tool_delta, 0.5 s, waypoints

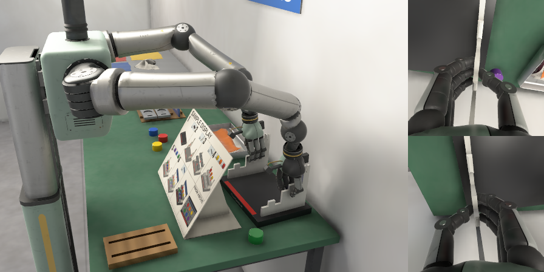R 292 701 1067, 9 99 13, -38 -8 92, 2, tips 0 -11 145, 23 8 146, 0 9 147, -23 9 147. L 195 695 1298, 14 99 -1, -37 6 93, 2, tips 0 11 145, 23 -9 146, 0 -9 146, -23 -9 146. Base. Camera 1617, 0 43 90, 100 -1 0

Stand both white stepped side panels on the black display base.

R500500499499500499498t500522488i500486493m500487494r500489495 L502499501500500500498t500481492i500513494m500512494r500512494 B501500500
